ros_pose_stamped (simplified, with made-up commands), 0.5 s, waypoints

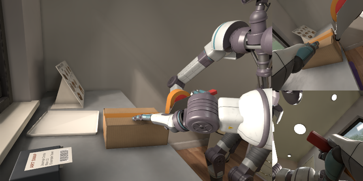R 418 100 972, 14 98 17, 28 -20 94, 28, tips -11 0 148, 29 49 86, 8 48 79. L 703 163 838, 10 -23 -97, -32 92 -25, 35, tips 72 -128 91, 37 -177 120, 6 -190 125. Base. Camera 972 653 1177, -32 -91 -25, -95 32 7
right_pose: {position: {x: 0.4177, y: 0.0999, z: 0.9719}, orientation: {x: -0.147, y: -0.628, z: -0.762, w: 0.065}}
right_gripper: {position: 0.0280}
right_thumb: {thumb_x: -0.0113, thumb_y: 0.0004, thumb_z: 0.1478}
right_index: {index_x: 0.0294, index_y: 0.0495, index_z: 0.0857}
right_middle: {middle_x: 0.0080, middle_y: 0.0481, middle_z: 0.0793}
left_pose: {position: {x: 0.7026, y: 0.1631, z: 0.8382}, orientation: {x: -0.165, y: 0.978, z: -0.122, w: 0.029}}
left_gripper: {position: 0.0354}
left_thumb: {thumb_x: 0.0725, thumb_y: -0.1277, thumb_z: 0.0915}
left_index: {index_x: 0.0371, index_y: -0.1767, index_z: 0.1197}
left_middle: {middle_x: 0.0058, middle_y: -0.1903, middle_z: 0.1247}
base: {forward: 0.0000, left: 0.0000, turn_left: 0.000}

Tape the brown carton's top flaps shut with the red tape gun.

right_pose: {position: {x: 0.4245, y: 0.0983, z: 0.9619}, orientation: {x: -0.140, y: -0.633, z: -0.759, w: 0.067}}
right_gripper: {position: 0.0306}
right_thumb: {thumb_x: -0.0127, thumb_y: 0.0008, thumb_z: 0.1472}
right_index: {index_x: 0.0290, index_y: 0.0506, index_z: 0.0800}
right_middle: {middle_x: 0.0068, middle_y: 0.0543, middle_z: 0.0828}
left_pose: {position: {x: 0.7014, y: 0.1661, z: 0.8268}, orientation: {x: -0.166, y: 0.982, z: -0.093, w: 0.018}}
left_gripper: {position: 0.0206}
left_thumb: {thumb_x: 0.0717, thumb_y: -0.1282, thumb_z: 0.0916}
left_index: {index_x: 0.0367, index_y: -0.1733, index_z: 0.1235}
left_middle: {middle_x: 0.0058, middle_y: -0.1724, middle_z: 0.1417}
base: {forward: -0.0001, left: 0.0000, turn_left: 0.000}
